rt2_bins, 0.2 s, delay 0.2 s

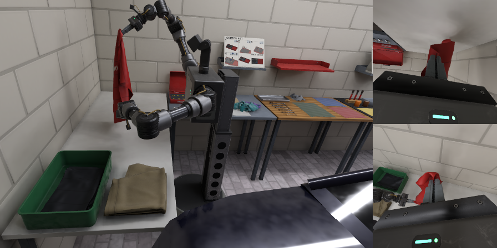R 554 -157 1473, 79 21 -58, 38 -90 20, 2. L 537 43 982, 12 -81 -57, 99 8 9, 2. Base. Camera 342 1350 1626, -14 -88 -46, -99 12 7

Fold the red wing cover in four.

0 135 112 119 114 133 142 255 137 149 140 147 123 132 255 128 128 128
